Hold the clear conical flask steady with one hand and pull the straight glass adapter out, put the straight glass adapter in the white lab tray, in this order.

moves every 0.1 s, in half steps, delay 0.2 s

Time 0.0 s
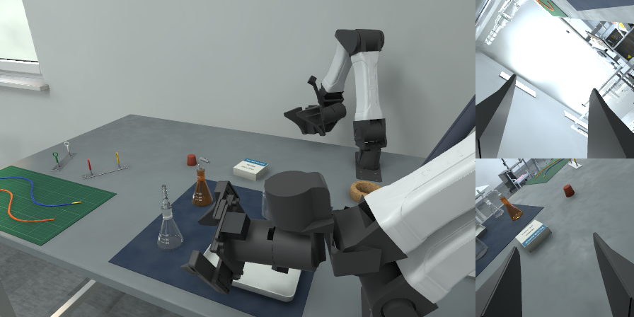C525 R547582503411519460465526590075 L481583349410515541470546417075

hold
R494496497508498503500 L499502501503500494500
R487490493523494508495 L497506503506502486500
R476484479538484515500 L493510507513502473500
R459478459558472524500 L487508510520500458497
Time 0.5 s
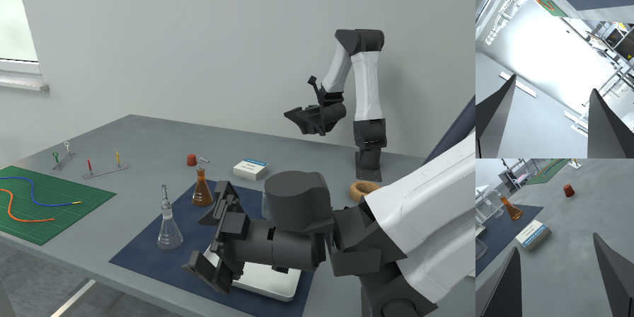C525 R547581503411519459464526590075 L481583349410515541470546417075

R445472439574460534500 L480504514528498446500
R435468427588450545496 L477504517534496435500
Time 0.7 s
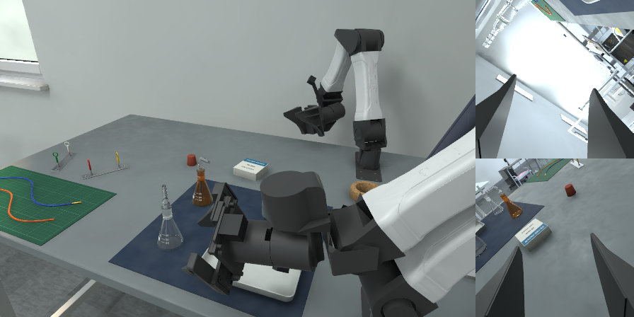C525 R546581501412519457460521589070 L481585349411520541473549417072

R429466421598444555500 L482514521538496425500
R426466418599442562497 L486522525541494416500
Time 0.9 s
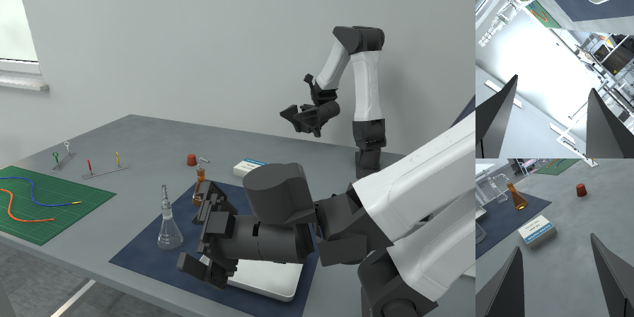C525 R542579495416521449450507586066 L478584350413526542478555420072

R428468417599440568500 L492524528541494411500
R428470414599438570500 L496520530542494409497
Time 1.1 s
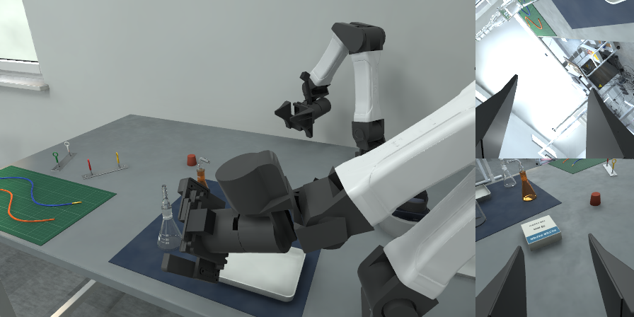C525 R537577488422523441437485577063 L475583351417535543488563424072

R425470411598438575500 L499516530541492408500
R419468408596440579496 L500514528541490408500
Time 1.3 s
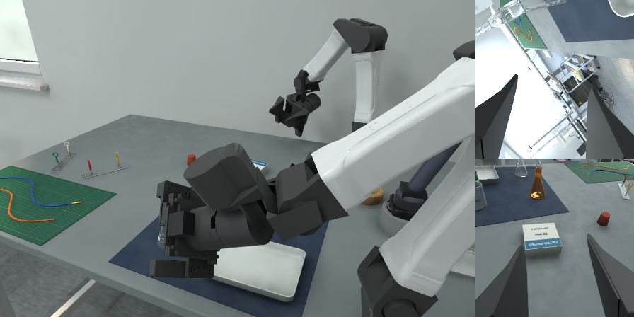C525 R532575480429525434431461561063 L472584353424546545501570429072

R415466404596442585500 L503514528541488408500
R408462400594444590497 L506512528539488407500
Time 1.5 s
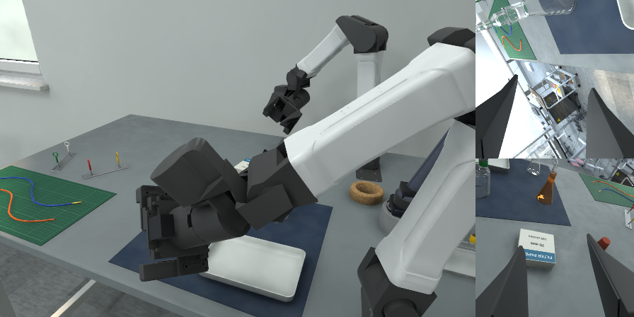C525 R527572473436528428430440540059 L470585354432556548515574435072

R401458396592448597500 L506510528539486407496
R396452389588452604500 L504508530539486407496
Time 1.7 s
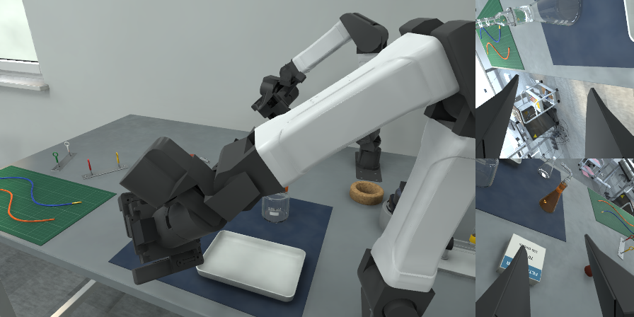C525 R522570464443531424437424516056 L468585356442564551530575441069

R391456380585456607500 L502504530541484408500
R385464372580460607496 L500502531541484408500
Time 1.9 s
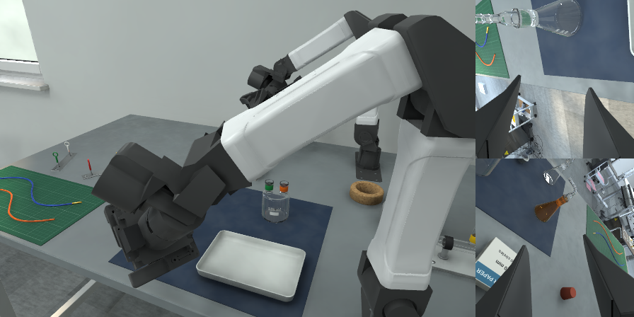C525 R516568455448535422452412493056 L467586358454570555545572447065

R379466366575466609500 L499496530541484405500
R374466363572470611497 L499492530541484405500
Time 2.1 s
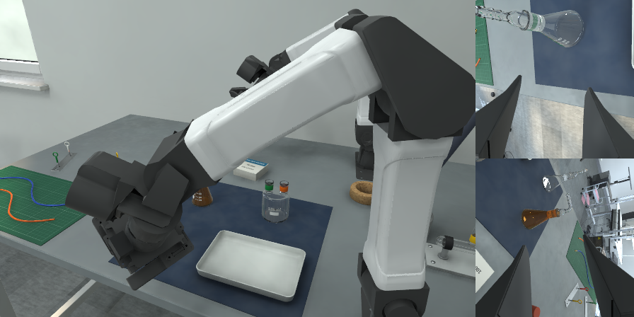C525 R510566445451537421474407473052 L465587360466573559559566453065

R369476362570476612500 L502488533539484407500
R368484363568482610500 L504488538539484407497
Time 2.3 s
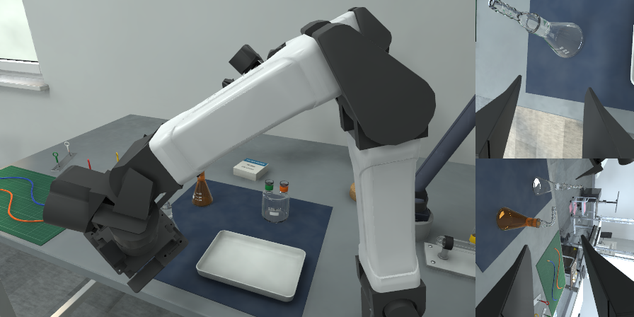C525 R503562434451537421501410457049 L464588362478574564572556460065

R368494360567486609500 L507488541538486408500
R368506358565488610496 L506486542534488412500
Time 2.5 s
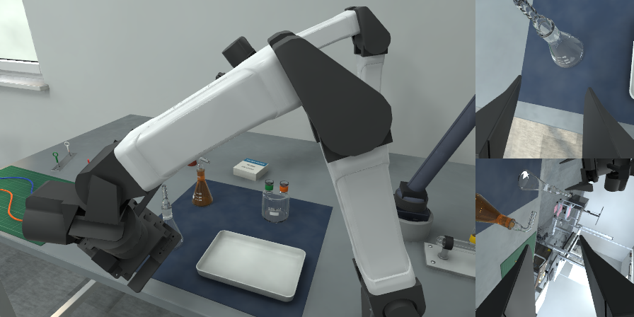C525 R496560422449536422525420446049 L462588364489572569583545466065

R372518365563490604500 L504486538529488422500
R379530377557492599497 L504484535525490432500
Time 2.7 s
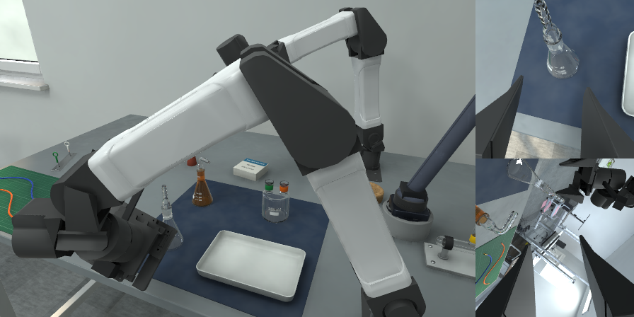C525 R490560410445535424546436438045 L462588366501568574591530471062

R394536400550496586500 L507484533521492445500
R408536425541498575500 L506486528515494456497
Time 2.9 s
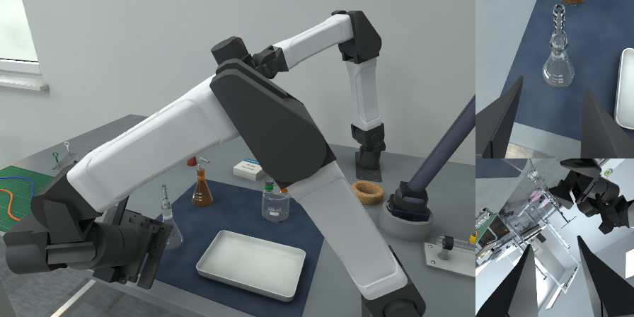C525 R483562399442532425561456434042 L461588368510563577595517475062

R423528446533500561500 L504490521513496467497
R439514465524500549500
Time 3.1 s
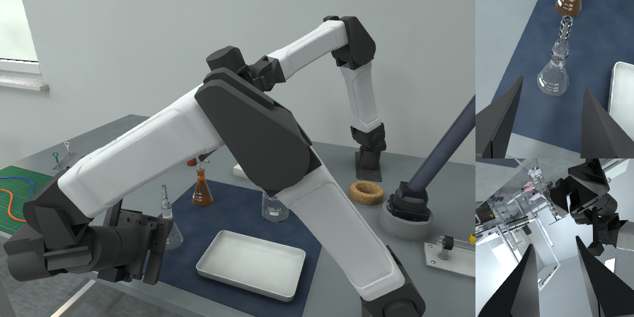C525 R477566391439530427569475432042 L462587370515558580597507476061

R452500478516502538500 L500494511
R463488486509502528497
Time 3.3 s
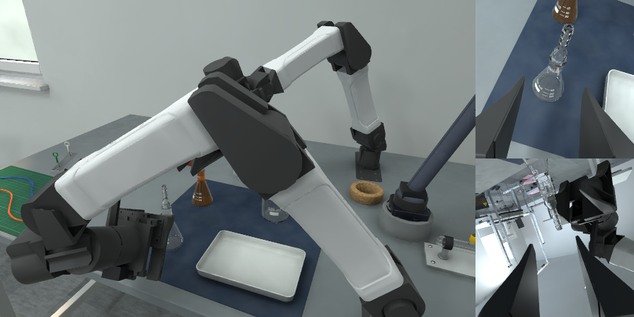C525 R474570387437529428572488432042 L462586371518555581597502477059

R469484489504502521497
hold
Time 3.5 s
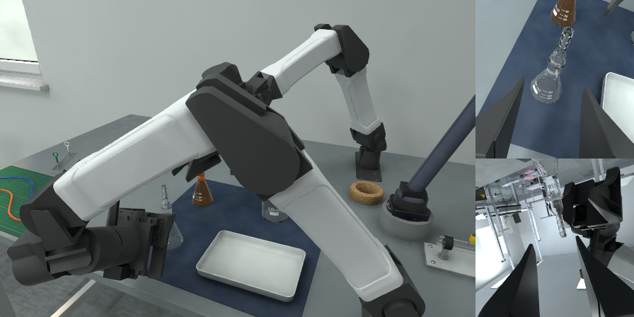C525 R472571386435528429573495431042 L462586371519554582597500477059

hold
hold
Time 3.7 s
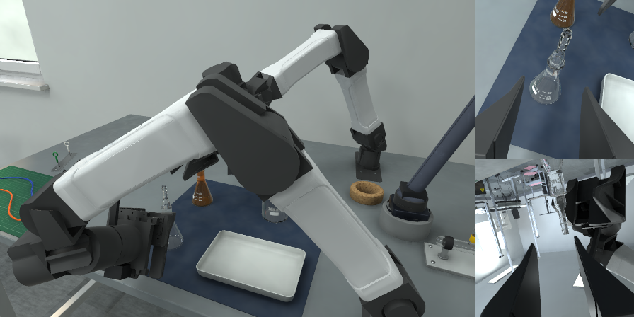C525 R471570386434527430573498431039 L463586371519554582597499477059

hold
R484504490 L497504508
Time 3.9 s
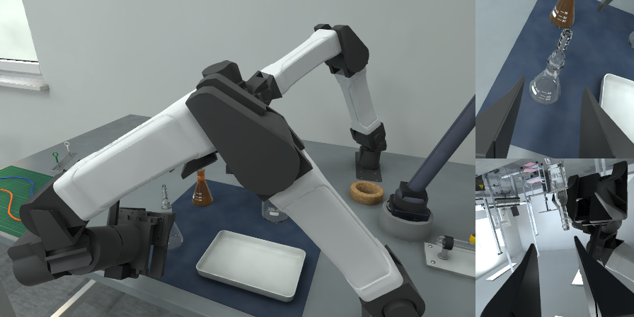C525 R470569386434526430573499431039 L463586371519554582597499477059

R491516489504502501500 L497514514503498494500
R494532486508502494497 L499524521504498499496
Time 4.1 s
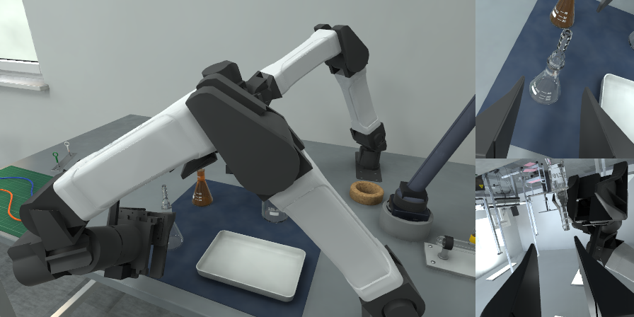C525 R470569386434526430573500431039 L463586371519554582597499477059

R493544476511502491500 L500530534504500501500
R490556465513502487500 L503532545506500506500
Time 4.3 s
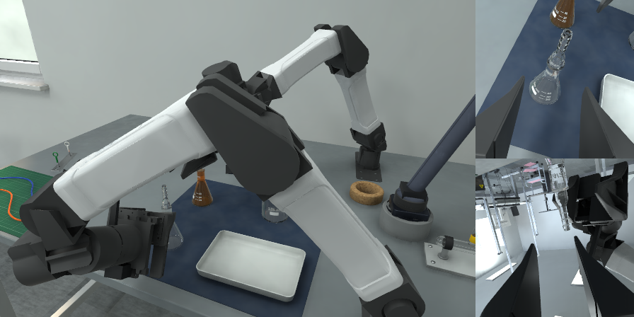C525 R470570386434526430573500431039 L463586371520554582597499478056

R487560459514502486500 L504524552506500508500
R486558460514502483496 L504516552506498511495
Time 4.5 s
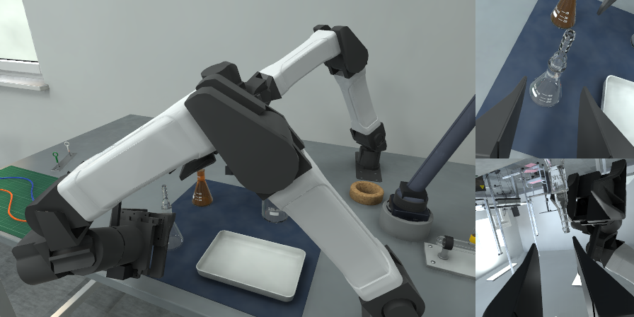C525 R470570385434527430573500431036 L463588373520554582597499477055

R486550469 L502506544
R489542480513502487500 L497494534
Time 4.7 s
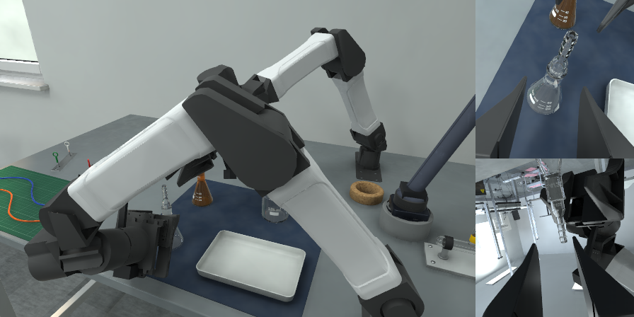C525 R469573381435529430573499431032 L464591377520553582597499476050

R493534490 L492482523
hold
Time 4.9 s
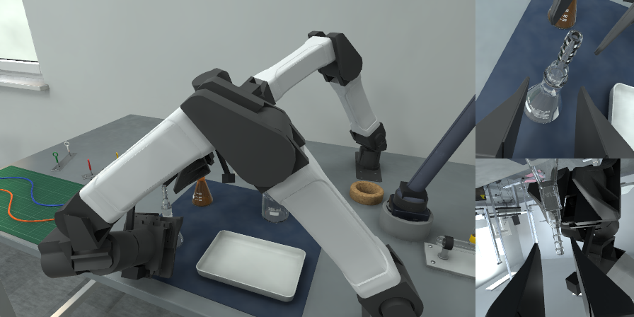C525 R468575379435532430573499432032 L466594379521554582597499476050

hold
L496476507506498508500
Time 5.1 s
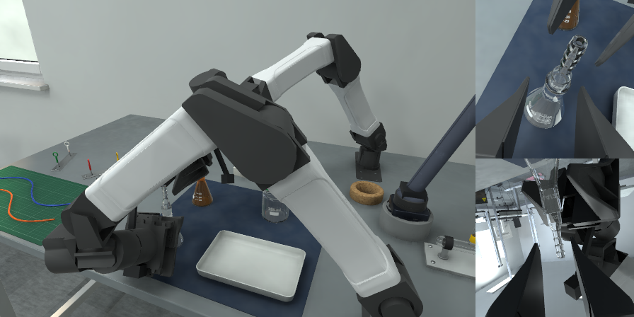C525 R467575379436533431573498431032 L465594381519554582597501477050

R499528493
hold
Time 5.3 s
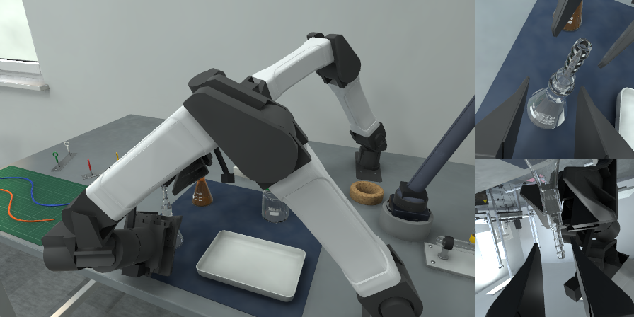C525 R467575379436534431573498431032 L464594381518554582597502477050

R496524490506502497497 L501476507506500506496
R489516486499502501500 L500480508
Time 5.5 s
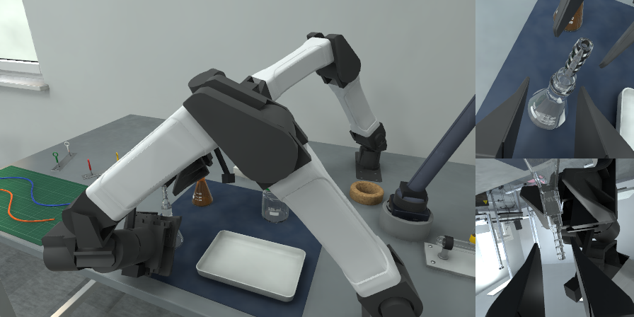C525 R467576379436535431573498431032 L464594381518554582597502477050

R480510477493502504500 L500486508507500504496
R476510470490502507500 L500492511
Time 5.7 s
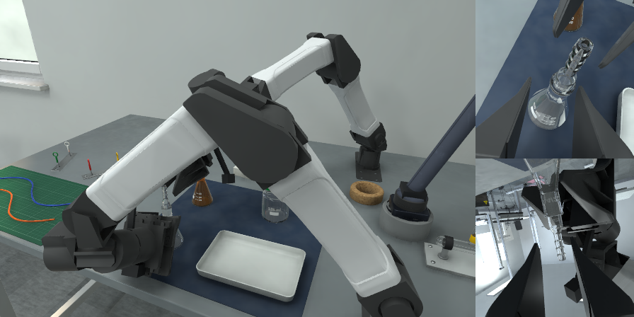C525 R467576379436535432572498431029 L464594381518554583597502477046

R472510463487500510497 L501500513507500501496
R474508463487500510500 L504504513
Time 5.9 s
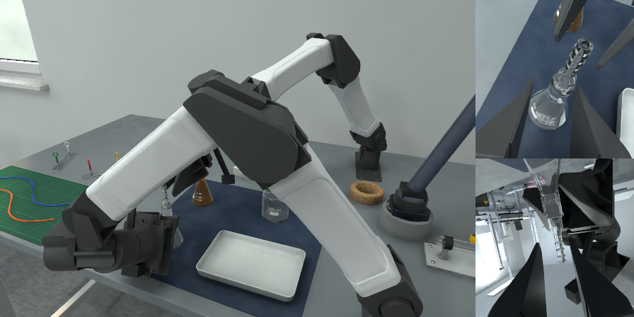C525 R467576379436534432572498431029 L464594381518553583597503478042

R479506465 L506504514506500497500
R484500470490500507500 L506504511506500497500
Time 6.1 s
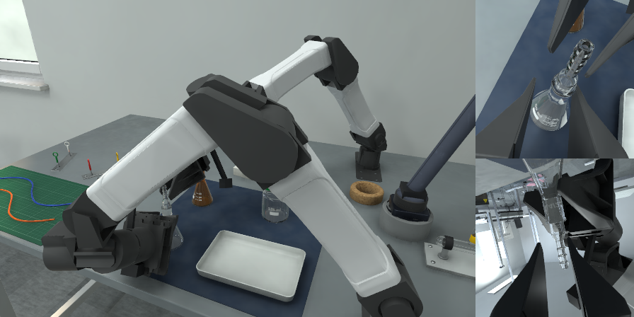C525 R465578378435533431572498431026 L464594381517553583597504478038

hold
hold
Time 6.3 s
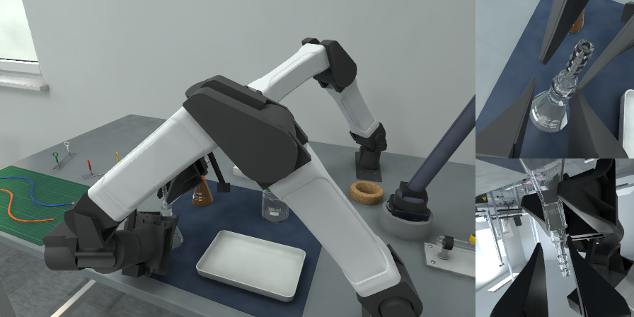C525 R465579376435531431572497431026 L464594382517552583597504477038

R489494480493500504500 L506502508504500496495
R490498482
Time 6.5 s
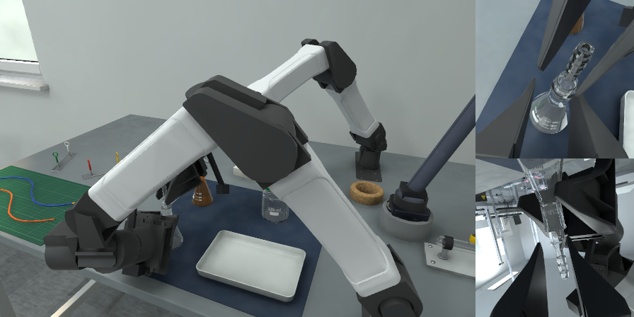C525 R464579376435530430572497431026 L464594382517552584597504477038

L506504508503500497495
hold
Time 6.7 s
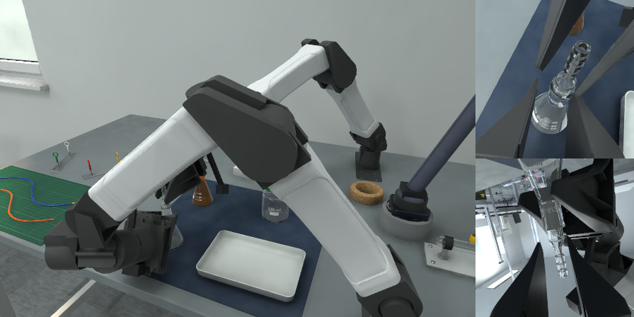C525 R464578376435529430572497431026 L464594382517552584597504477033

L504504507503500497495
hold
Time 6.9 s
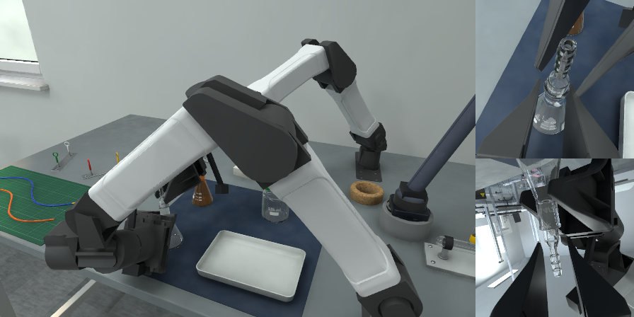C525 R464578376435529430572497431026 L464594382517552584597504477028

L504504507503500497495
hold
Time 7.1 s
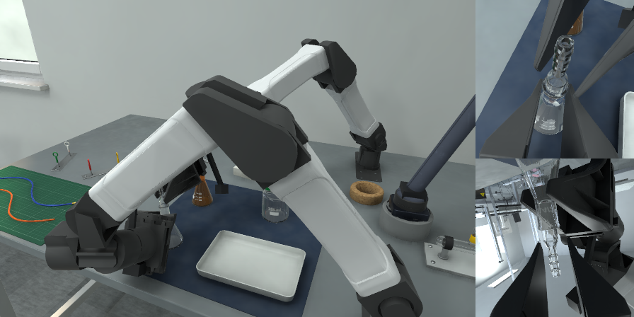C525 R464578376434529430572497431026 L464594382517552584597504477025

R493502484496500501495 L504504507503500497495
hold
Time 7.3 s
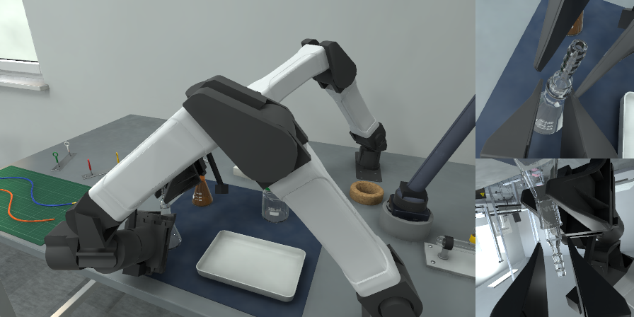C525 R464578376434529430572497431026 L464594382517551584597504477024

hold
hold
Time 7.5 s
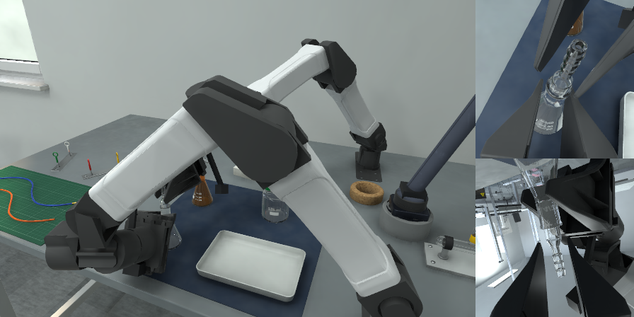C525 R464578376434529430572497431026 L464594382517551584597504477024

hold
R493504484496500501495
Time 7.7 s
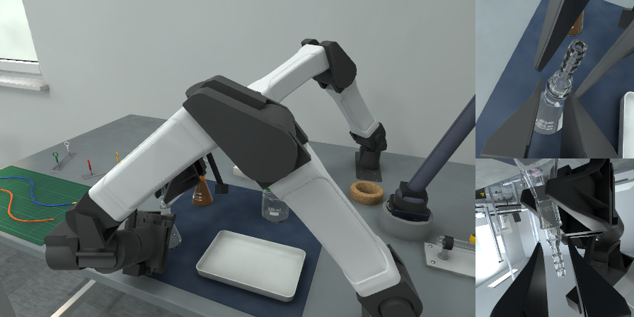C525 R464578376434529430572497431026 L464594382517551584597504477024

hold
R493504484496500501495
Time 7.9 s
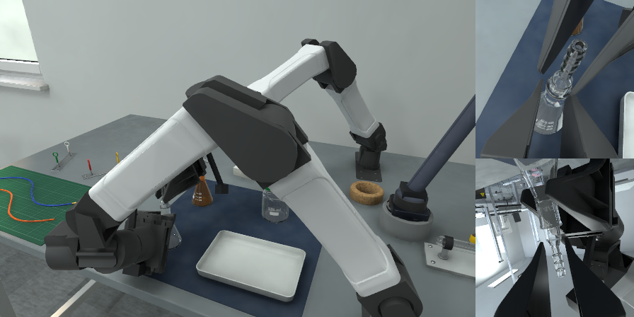C525 R464578376434529430572497431016 L464594382517551584597504477024

hold
R493504484496500501497
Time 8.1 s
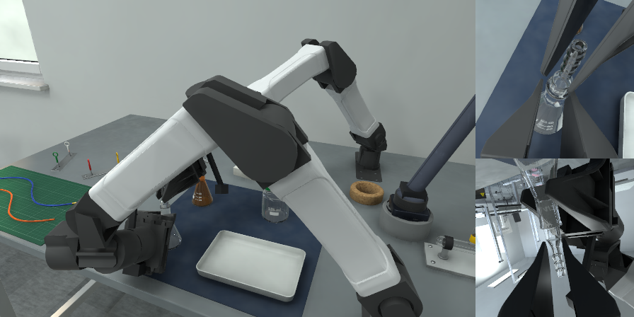C525 R464578375435529430573497431011 L464594382517551584597504478024

hold
hold
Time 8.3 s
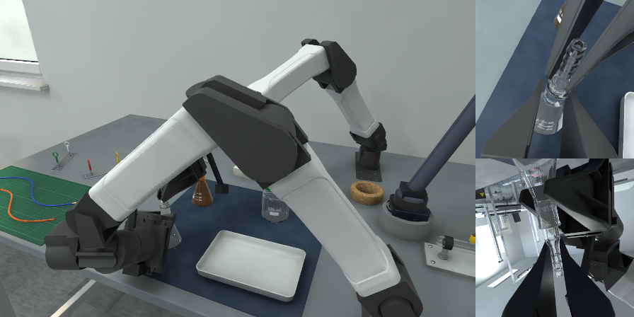C525 R464578375435528430573497431010 L464594382517551584597504478024

R493500484 L504506504
R496474484493500507497 L506518500496500496500
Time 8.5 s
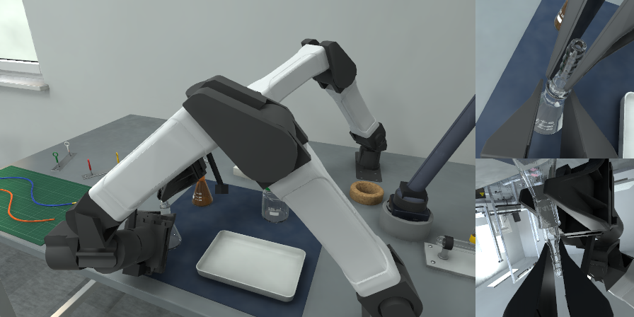C525 R464578375435528430573497431010 L464594382517551584597504478024

R499442484492498511500 L508530494490502496500
R500410483487498516500 L508532494489502497500
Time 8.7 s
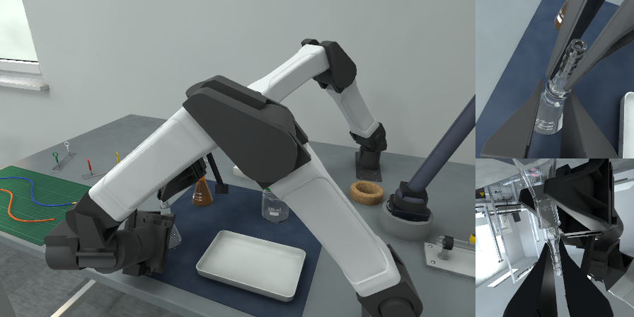C525 R464577375435528430573497431009 L464594382517551584597504478024

R500384483486498520500
R503366483483498523500
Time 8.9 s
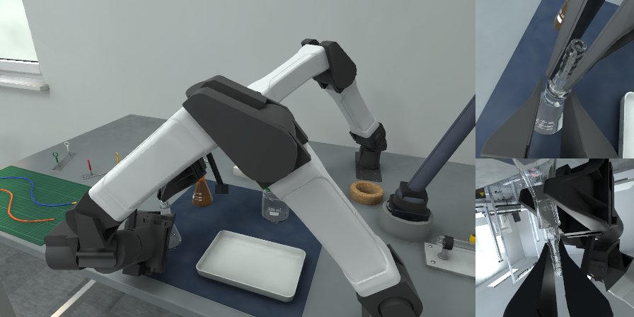C525 R464577375434528430573497431009 L464594382517552584597504478024

R504352484482496524500
R507342484482496527500
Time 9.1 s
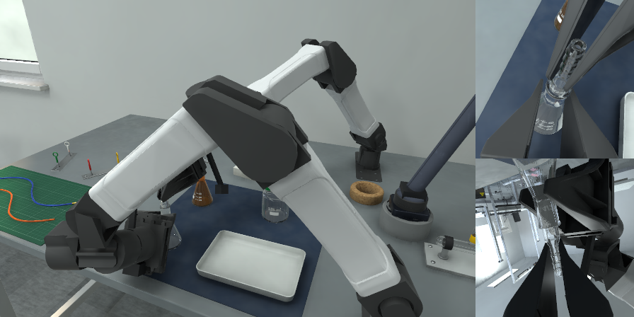C525 R464577375434528430573498431009 L464594382517552584597504478024

R507334484480496528500
R507330484
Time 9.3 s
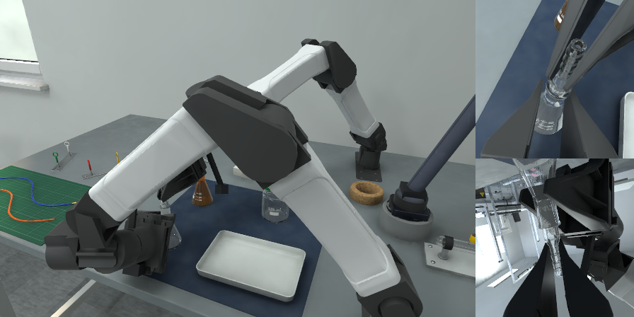C525 R464576375434528430573498431009 L464594382517552584597504478024

R507328484
R507336484
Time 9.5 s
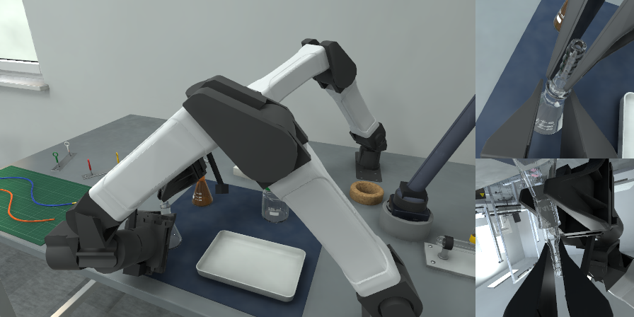C525 R464576376434528430573498431009 L464594382517552584597504478024

R508372486
hold
